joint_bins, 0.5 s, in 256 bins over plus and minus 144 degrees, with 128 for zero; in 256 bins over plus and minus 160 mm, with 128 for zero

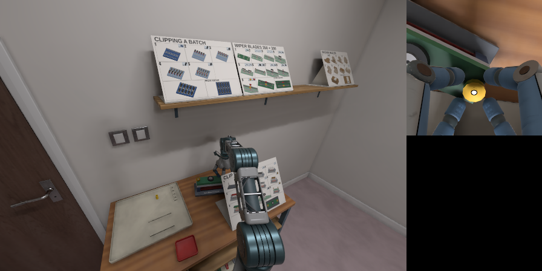R joints 56 -33 45 69 0 67 105, 601 -328 916, 0 0 -100, -61 -80 0, 41, tips 0 -30 157, 30 0 157, 0 30 157, -30 0 157. Torso joints 586. Base. Camera 22 122 1589, 80 -40 -45, -45 -89 0

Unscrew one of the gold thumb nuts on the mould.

125 132 127 130 129 127 167 42 128 134 128 123 128 127 128 122 128 134 128 128 128 128 128 128
